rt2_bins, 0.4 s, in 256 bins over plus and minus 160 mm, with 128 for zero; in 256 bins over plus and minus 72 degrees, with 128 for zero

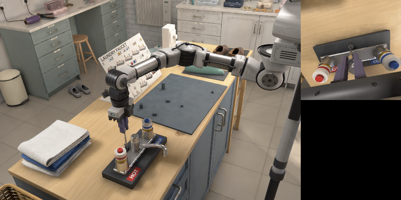R 684 437 149, -1 -1 -100, 6 -100 1, 14. Base. Camera 106 1108 838, 46 -70 -54, -85 -52 -5

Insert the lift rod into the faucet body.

0 128 128 121 128 128 128 255 128 128 128
